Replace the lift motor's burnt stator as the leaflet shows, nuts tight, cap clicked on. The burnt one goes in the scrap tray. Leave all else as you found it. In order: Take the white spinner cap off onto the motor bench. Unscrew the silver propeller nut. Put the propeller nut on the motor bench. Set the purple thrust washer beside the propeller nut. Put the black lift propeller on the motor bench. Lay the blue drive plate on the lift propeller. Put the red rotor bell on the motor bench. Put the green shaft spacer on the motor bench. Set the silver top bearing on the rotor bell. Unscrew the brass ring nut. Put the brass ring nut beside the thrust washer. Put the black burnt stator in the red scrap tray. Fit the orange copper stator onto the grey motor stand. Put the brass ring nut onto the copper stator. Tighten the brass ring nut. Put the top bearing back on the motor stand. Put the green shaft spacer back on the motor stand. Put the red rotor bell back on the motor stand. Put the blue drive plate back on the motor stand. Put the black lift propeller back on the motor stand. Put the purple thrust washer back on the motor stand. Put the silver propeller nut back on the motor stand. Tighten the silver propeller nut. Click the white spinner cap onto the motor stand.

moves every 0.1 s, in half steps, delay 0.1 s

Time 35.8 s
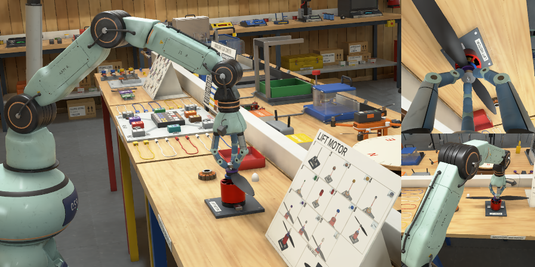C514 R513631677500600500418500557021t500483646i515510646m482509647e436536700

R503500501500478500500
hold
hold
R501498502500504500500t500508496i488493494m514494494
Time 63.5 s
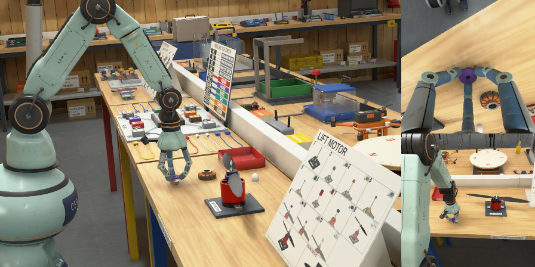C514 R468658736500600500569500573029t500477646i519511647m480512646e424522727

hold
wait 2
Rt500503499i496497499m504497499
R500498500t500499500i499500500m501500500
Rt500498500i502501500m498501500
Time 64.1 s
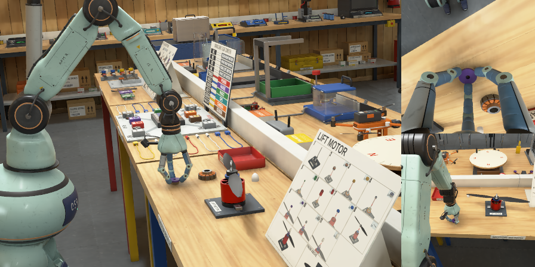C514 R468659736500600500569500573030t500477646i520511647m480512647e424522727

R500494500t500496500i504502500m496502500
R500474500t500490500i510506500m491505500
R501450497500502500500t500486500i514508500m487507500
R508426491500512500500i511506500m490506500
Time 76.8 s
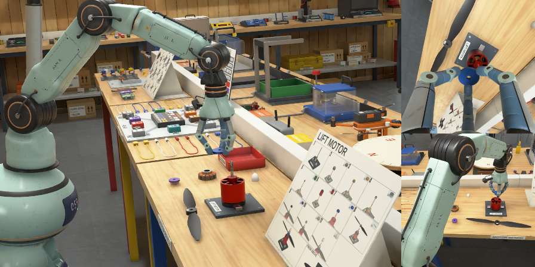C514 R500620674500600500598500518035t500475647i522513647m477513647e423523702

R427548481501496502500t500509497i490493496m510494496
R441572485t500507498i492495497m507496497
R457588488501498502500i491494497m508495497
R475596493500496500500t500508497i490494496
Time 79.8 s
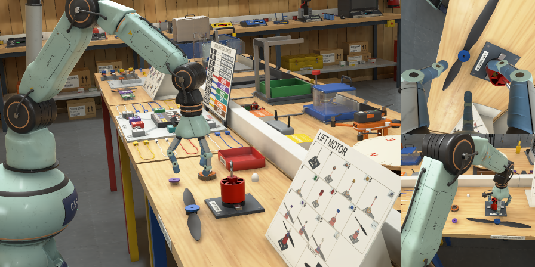C514 R489628671500600500600500508084t500450647i544525647m457524647e420521700

R587472523500516500500
R591502524500516500500
R584526522500514500500
R550560512
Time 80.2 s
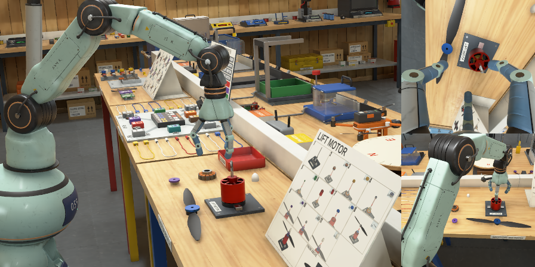C514 R506621676500600500600500496084t500450647i544525647m457525647e429529701

R516586503
R500586500
R498572501
R500556500
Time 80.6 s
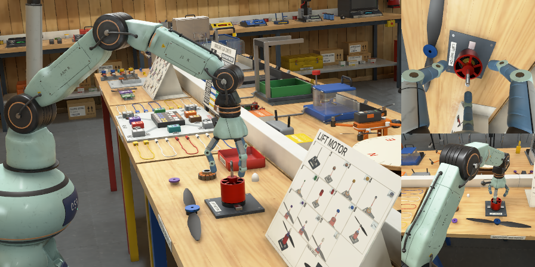C514 R513638677500600500600500493084t500450647i544525647m457525647e438540700

R500538500
R498518501
hold
R500500500
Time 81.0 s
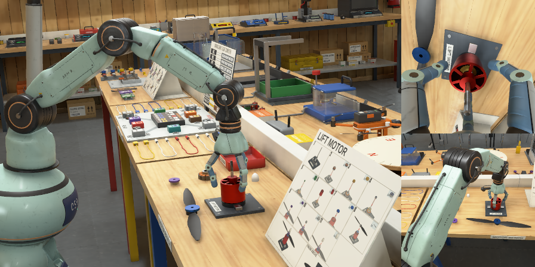C514 R513645677500600500600500493084t500450647i544525647m457525647e440542699

hold
Rt500505500i496498500m504497500
hold
Rt500505500i496498500m504497500
Rt500505500i495498500m504498500
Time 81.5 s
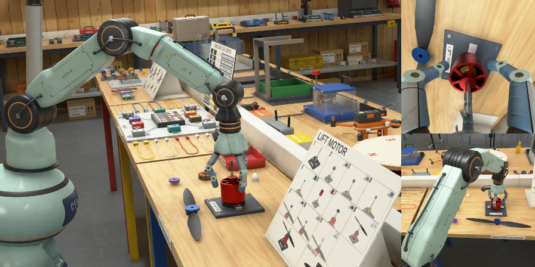C514 R513645677500600500600500493077t500454647i541523647m460523647e440542699

Rt500505500i496498500m504498500
Rt500505500i495498500m505498500
Rt500505500i495497500m504498500
Rt500501500m504498500
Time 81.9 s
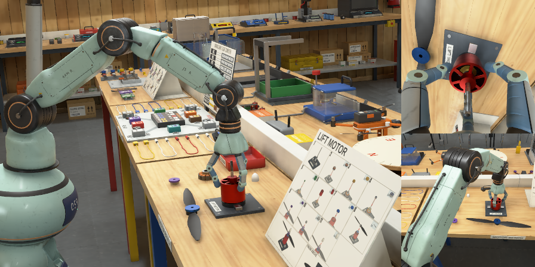C514 R513645677500600500600500493069t500458647i537522647m463521647e440542699

Ri500499500m504497500
Rt500507498i492495498m507496498
Rt500514497i484491496m515492496
Rt500519495i477487492m521488493
hold
Rm520488493
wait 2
R500474500
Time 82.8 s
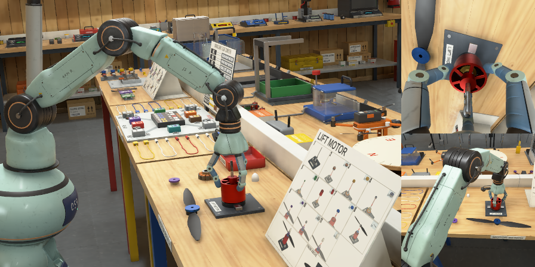C514 R513645677500600500600500493062t500461646i534520646m467519646e440542699

R500450500500502500500
R499436498
R500432500
R500428500
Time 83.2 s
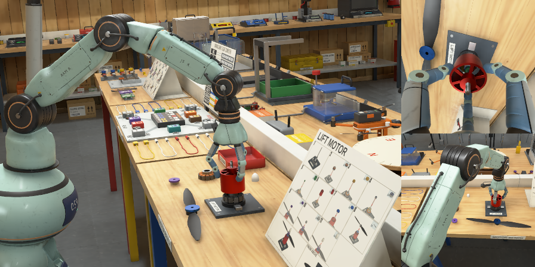C514 R513635677500600500600500493062t500461646i534520646m467519646e436536700

R500428500
R500428500
R500430500
R500436500
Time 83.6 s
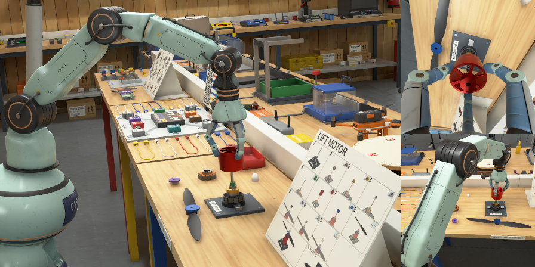C514 R513619677500600500600500493062t500461646i534520646m467519646e432532702

R499444504i480486493
R489470531
R478490559500504500500
R473500569500506500500
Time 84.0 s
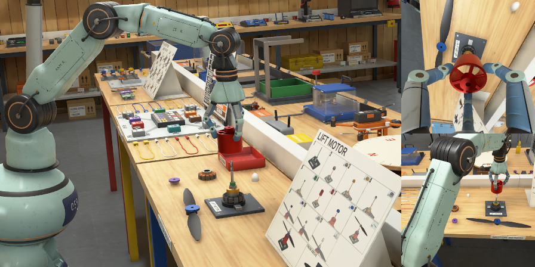C514 R511610681500600500600500492062t500461646i534520646m467519646e428527705

R472506572500504500500
R472528572501504502500
R472554572501506502500
R478576557500506500500
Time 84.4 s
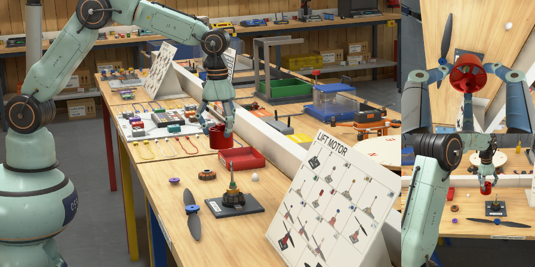C514 R506612696500600500599500489062t500461646i534520646m467519646e425523710

R483590541502506499500
R489600526502508499500
R494600514500508500500
R496590508
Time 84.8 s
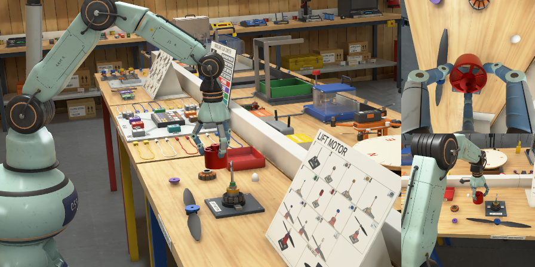C514 R502635706500600500598500482062t500461646i534520646m467519646e430527714

R499580503
R500558500
R500538500
R500516500
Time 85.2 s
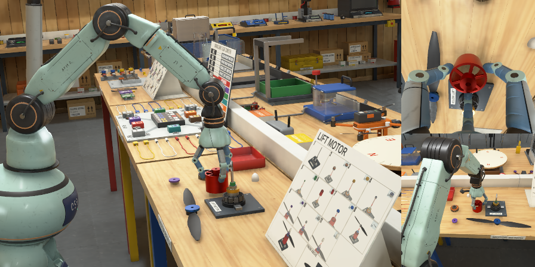C514 R502651706500600500598500482062t500461646i534520646m467519646e435533713

hold
hold
R500502500
hold
hold
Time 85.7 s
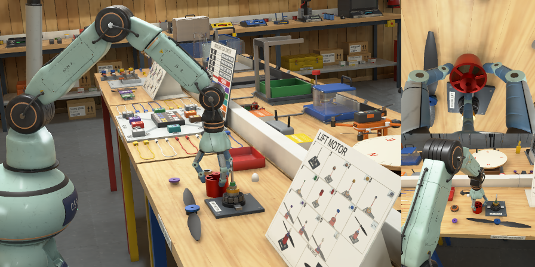C514 R502652706500600500598500482062t500461646i534520646m467519646e436533713

Rt500513496i484489495m515491495
Rt500504499i495496499m505497499
R500500500t500499500i501500500m499500500
R500496500t500497500i503502500m497502500
R500480500t500495500i504502500m496502500
R500464500t500495500i505503500m494503500
R500458500i503502500m496502500
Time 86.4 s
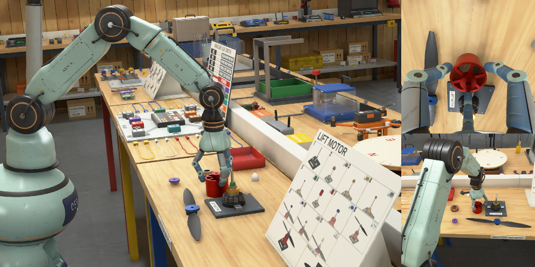C514 R502650706500600500598500482069t500457646i537522647m464521646e435533713

R500464500
R500478500
hold
hold
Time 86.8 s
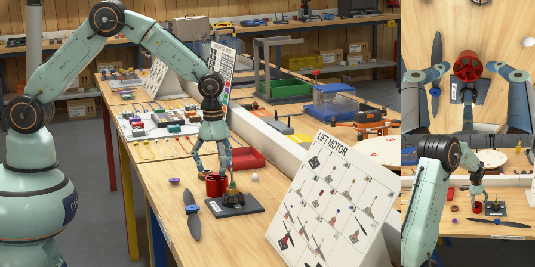C514 R502643706500600500598500482076t500454646i540523647m460523646e432529714

hold
R499474498500504500500t500512500i490494500m510494500
R502444493500506500500
R508422479500506500500t500512500i490494500m510494500
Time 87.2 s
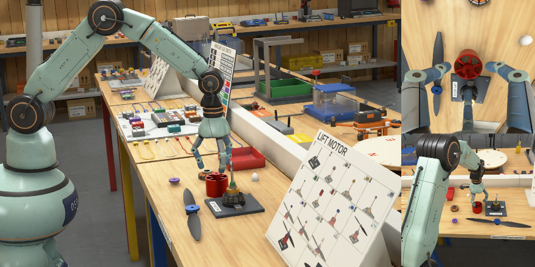C514 R502639706500600500598500480067t500459647i536521647m464521647e431528714

R515416460500506500500t500512500i489494500m510494500
R526426435500508500500t500511500i489494500m510494500
R531452419501508502500t500505499i493496498m507497498
R532478421501506502500t500504500i497498500m503499500
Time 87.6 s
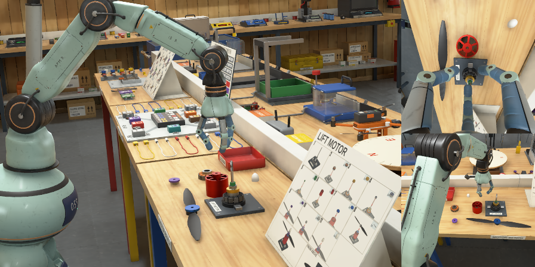C514 R507621693500600500597500474036t500474646i523513647m477513646e428526709

R527496431500506500500t500506498i493496497m507497497
R524502436500506500500t500514495i484491493m515491493
R522508443498506501500t500502499i497498499m502498499
R514542464t500507498i491495497m508495497
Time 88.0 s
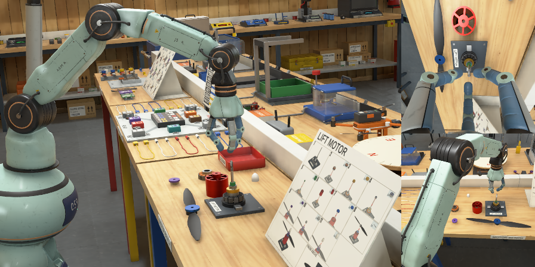C514 R512621679499600500595501470014t500484643i512507642m487508642e433533702

R505574488t500492504i508505505m492504505
R500586500499500498500
R499582503m493504504
R500564500i504502501
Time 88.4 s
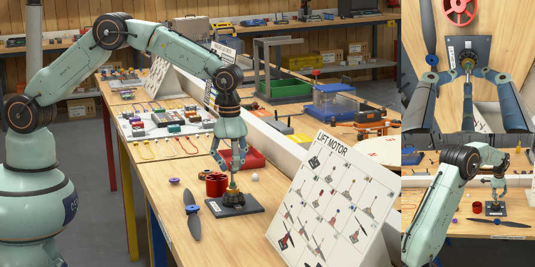C514 R513638677500600500595500469029t500477647i519511646m480511646e438539700

R500542500
R500520500
hold
hold
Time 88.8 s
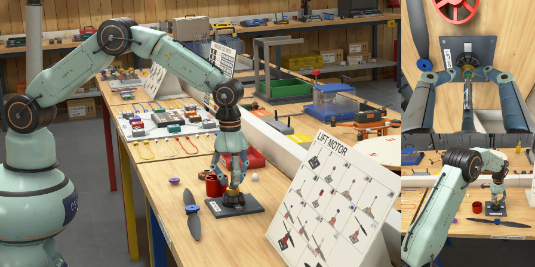C514 R513644677500600500595500469031t500476647i520512647m479511647e439541699

hold
Rt500506500i496497500m505498500
hold
Rt500506500
Rt500506500i496498500m505497500
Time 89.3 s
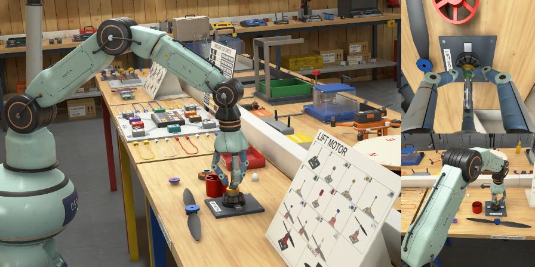C514 R513644677500600500595500469022t500481647i517510647m484510647e439541699

Rt500506500i496498500m505497500
Rt500506500i496498500
Ri495497500m505497500
R500500500t500501499i495497500m505497500
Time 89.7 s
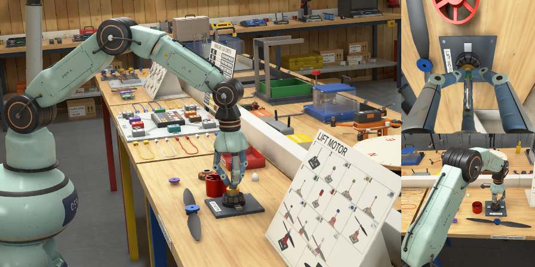C514 R513644677500600500595500469013t500486648i513508647m488507647e439541700

Rt500503498i499499499m502499499
Rt500507497i495497497m506496496
Rt500509496i493496495m507495494
Rm507495496
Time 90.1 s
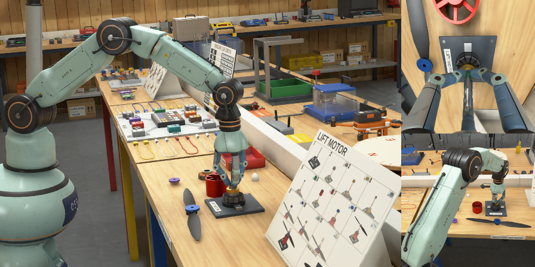C514 R513644677500600500595500469011t500487647i513507647m489507647e439541700

hold
Rt500507497
hold
hold
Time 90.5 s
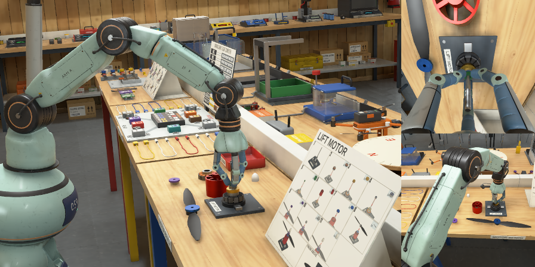C514 R513644677500600500595500469011t500487647i512507646m489507647e439541700

R500476500
R500452500
R500438500
R500434500
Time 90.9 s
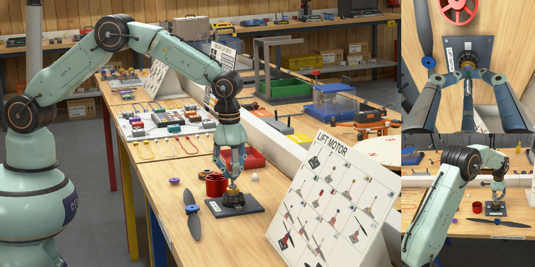C514 R513637677500600500595500469011t500487647i512507646m489507647e438539700

R500432500
R500432500
R500444500
R500458494
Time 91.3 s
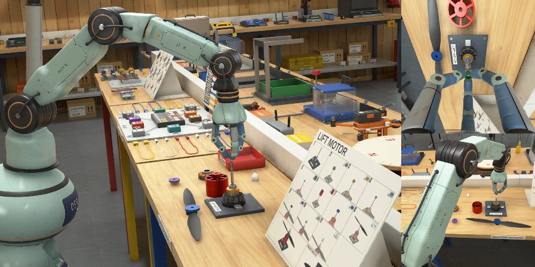C514 R512621677500600500595500469011t500487647i512507646m488507647e433533701

R503480461501502502500
R503496430500504500500
R504508413500506500500
R504512413500506500500
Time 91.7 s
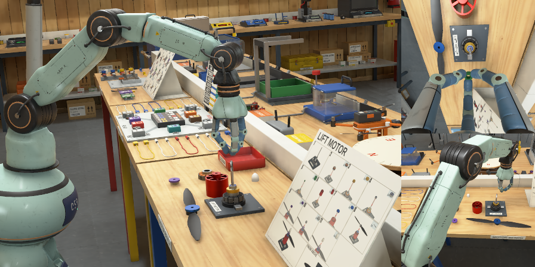C514 R513619664500600500594500467011t500487647i512507646m488507647e434537695

R502532418500506500500
R502556424500504500500
R502578439500506500500
R501592456498506501500
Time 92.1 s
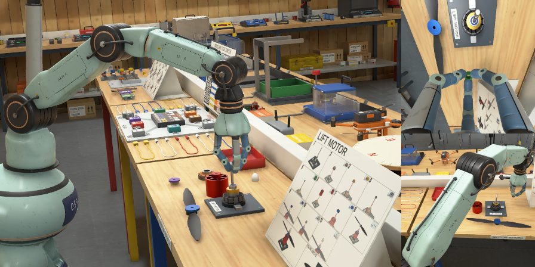C514 R513630648500600501593501463011t500487647i512507646m488507647e438547686

R502598472497506499500
R501598483499508498500
R500590492i494495497m508496496
R499578498
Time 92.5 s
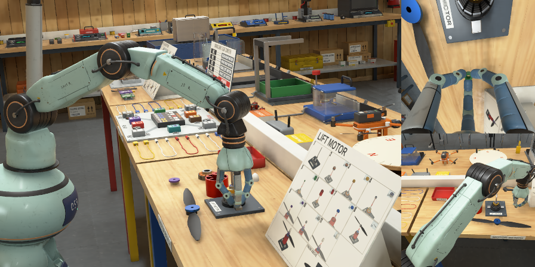C514 R513651643500600501591501458011t500487647i512507646m489507647e442558682

R501558502
R501536502
R500518500
hold
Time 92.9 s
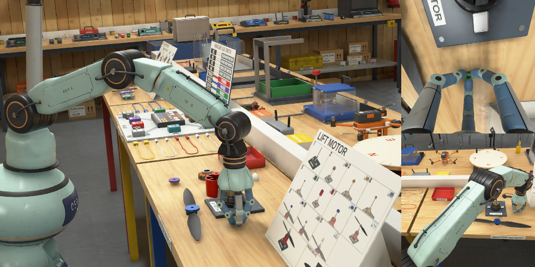C514 R513660644500600500591500458011t500487647i513507647m489507647e444562681

hold
R500500500t500503499i496498498m503497498
R500498500t500499500i499500500m500499500
Rt500498500i502501500m498501500
Rt500496500i504502500m497502500
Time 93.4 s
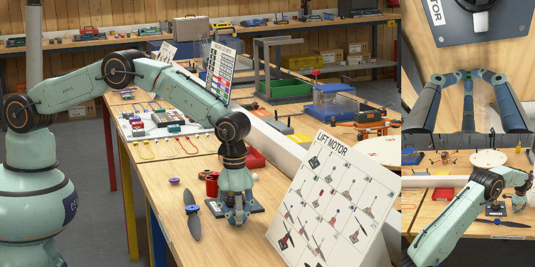C514 R513660644500600500591500458012t500486647i513507647m488507647e444562681

Rt500489499i509505499m491505499
Rt500488500i510506500m490505500
Rt500492500i506504500m492504500
Rt500497500
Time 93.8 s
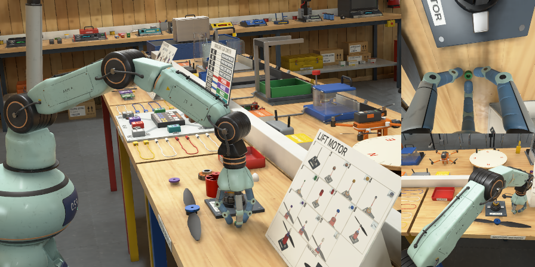C514 R513660644500600500591500458032t500476647i522512646m481512646e444562681

hold
hold
R500490500
R500482500
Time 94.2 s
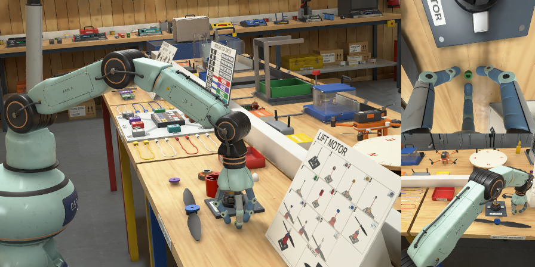C514 R513659644500600500591500458035t500474647i523513647m478513647e444561681

R500480500
R500482500
hold
R500496500
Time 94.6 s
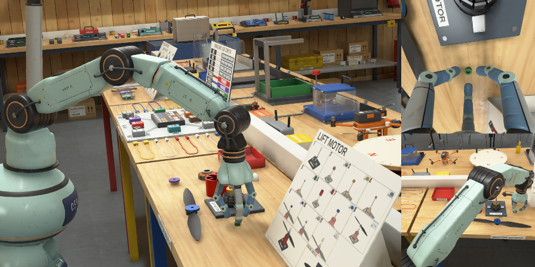C514 R513656644500600500591500458035t500474647i523513647m478513647e443559681

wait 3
Rt500492503i506504503m493504503
Rt500474505i522513505m477513505
Rt500459503i538522503m461522503
Rt500454498i542524498m458524498
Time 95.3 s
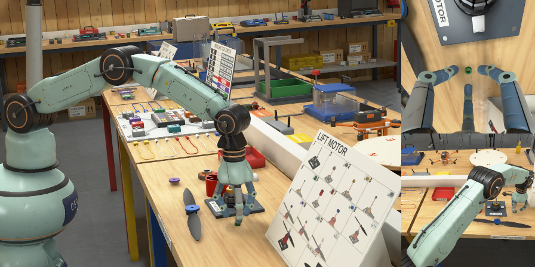C514 R513655644500600500591500458063t500459651i534520651m466520651e443559681

Ri530517495m470517495
Rt500482495i516509495
hold
hold
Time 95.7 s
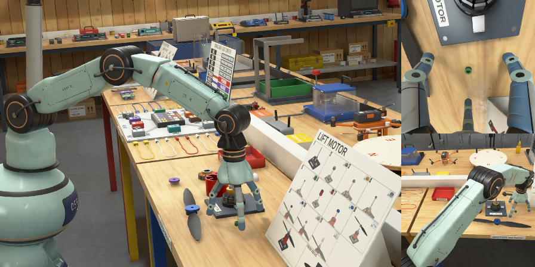C514 R513656644500600500591500458142t500420647i569540647m431540648e443559681

R500490500t500502500i498499499m502499499
R500480500t500516500i490494500m510494500
R500470500498502501500t500514500i490494500
R501460502498504501500i490494500m509495500
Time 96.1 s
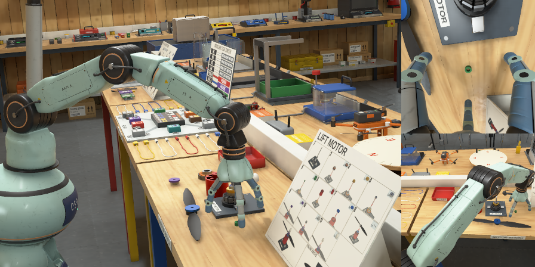C514 R513653644500600500591500458131t500427647i565537647m436537647e442557682

R501452504t500505499i491495499m509495499
R500448506500502500500t500504500i490495500m509495499
R499448509500504500500t500504500i490494500m509495499
R499446511t500505500i489494500m510494500
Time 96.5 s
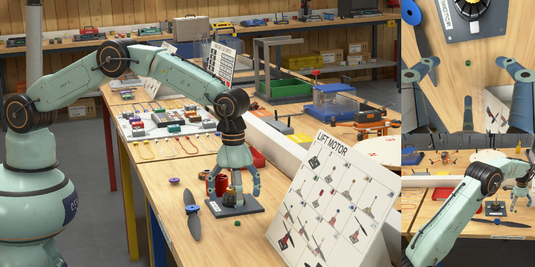C514 R513644644500600500590500456111t500435646i554531646m446532647e441553683

R500450515500502500500t500507500i490494500m511494500
R500450519500504500500t500508500i490494500m511493500
R499452523t500509500i490494496m510494497
R499456530503502501500t500509500i490494492m510494492
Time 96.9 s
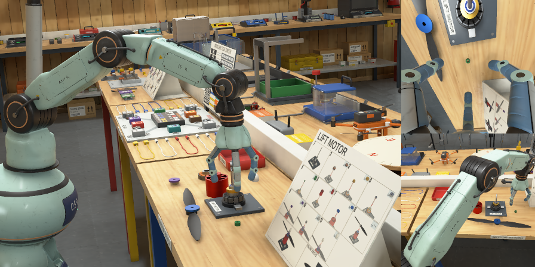C514 R513631648500600499589499454085t500444647i541524647m459524646e438545687

R499462536503504501500t500508500i489494488m511494488
R498466542t500510498i489494489m511494489
R500472546500502500500t500512493i490494493m510494493
R499482551500504500500t500512490i491494497m510494497
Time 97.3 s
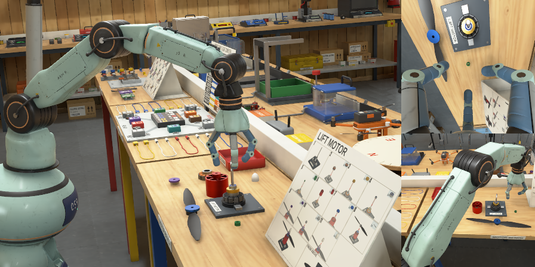C514 R513622657500600500588500452057t500455646i528516634m472516634e436540692

R497490551t500512488i495497499m506497499
R498494555500502500500t500511492i495497500m505497500
R497500566500504500500t500509496m503498500
R498506574500506500500t500507499
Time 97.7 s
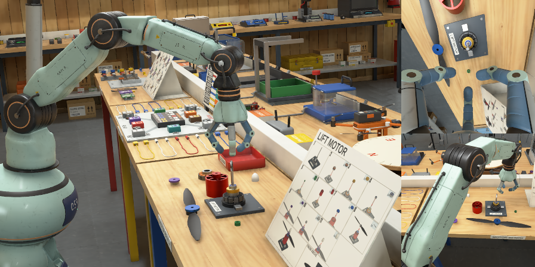C514 R513620669500600500586500450035t500470633i520512633m480512633e434535698

R498518549t500505500i498499500
R501532516t500504500
R500544500t500503499i499499499m501499499
R499550498t500505498i496498497m505497497
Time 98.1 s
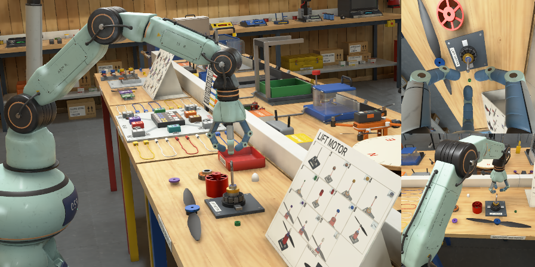C514 R513624677500600500585500448028t500476633i518510633m481511633e434534701

R500552500t500501499i498499499m502499499
R500554500t500503499i495497498m505497498
R500552500t500499501i502501502m498502502
R500548500
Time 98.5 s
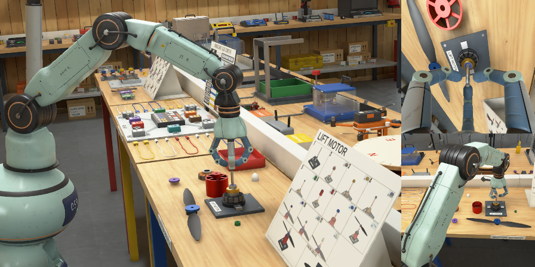C514 R513637677500600500585500448020t500480631i515508631m485508631e438539700

R498542501t500499501
R500536500
R500532500m499500500
R500526500
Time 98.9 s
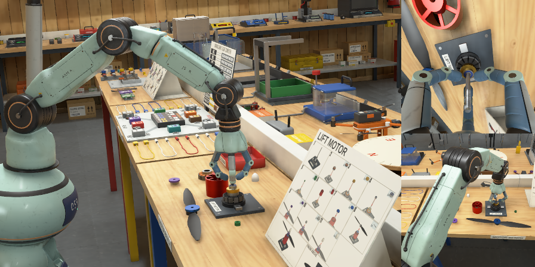C514 R513646677500600500585500448025t500479632i518510633m483511633e440542699

R500518500
R500514500
hold
hold
